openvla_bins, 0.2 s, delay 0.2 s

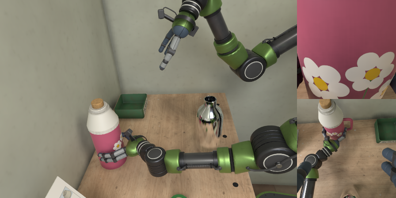R 51 -138 716, -44 72 53, 9 -55 83, 109, tips 0 -64 146, 12 62 147, -12 62 147. L -153 184 871, -91 7 41, 31 -55 78, 108, tips 0 63 145, 12 -62 147, -12 -62 147. Camera 686, -11 -83 -54

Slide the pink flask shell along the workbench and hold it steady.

128 144 110 123 153 113 222 128 128 128 128 128 128 128 128 128 132 119 120 128 127 127 181 128 105 125 128 147 127 128 147 127
